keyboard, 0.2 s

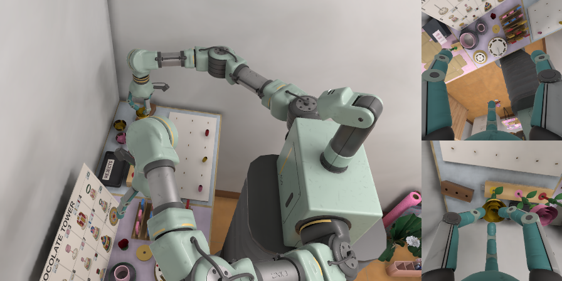R -153 1075 994, 0 100 0, -47 0 -88, 28, tips 0 -22 146, 19 11 146, -19 11 146. L -49 771 419, 0 100 0, 4 0 100, 142, tips 0 82 147, 71 -41 147, -71 -41 147. Base. Camera 1291, 9 78 62, 99 -11 0

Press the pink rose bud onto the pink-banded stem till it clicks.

R> d6 r12 s6 x4
